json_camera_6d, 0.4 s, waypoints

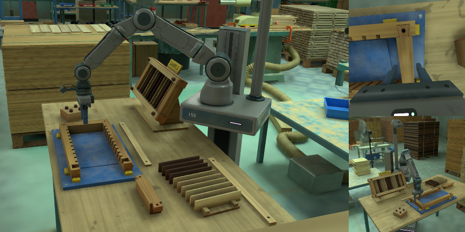R -412 14 1841, -4 94 35, -35 -34 87, 51. Base. Camera 754, 4 -94 -35
{"arm": {"position": [-0.412, 0.014, 1.841], "rotation": [-0.935, 0.089, -0.343, -0.352, -0.343, 0.871], "gripper": 0.051}, "base": [0.000, 0.000, 0.000]}

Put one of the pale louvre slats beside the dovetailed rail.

{"arm": {"position": [-0.407, 0.000, 1.832], "rotation": [-0.938, 0.083, -0.336, -0.344, -0.341, 0.875], "gripper": 0.020}, "base": [0.000, 0.000, -0.001]}
